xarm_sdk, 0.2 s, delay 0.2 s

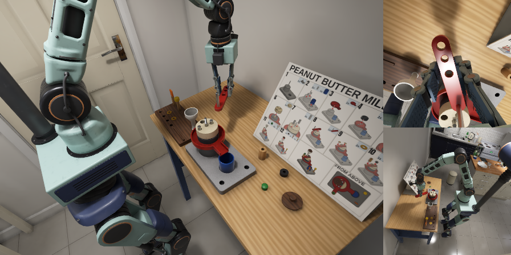R 507 -55 187, 1 0 -100, 53 -85 0, 28. Base. Camera 50 -575 640, 36 65 -67, 79 -59 -16
arm.set_servo_cartesian([507.4, -54.8, 186.6, 179.7, -0.5, 31.8])
arm.set_gripper_position(170)
base.move(0.0, 0.0, 0.0)

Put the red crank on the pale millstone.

arm.set_servo_cartesian([425.6, -85.5, 234.4, 179.9, 0.1, 11.1])
arm.set_gripper_position(110)
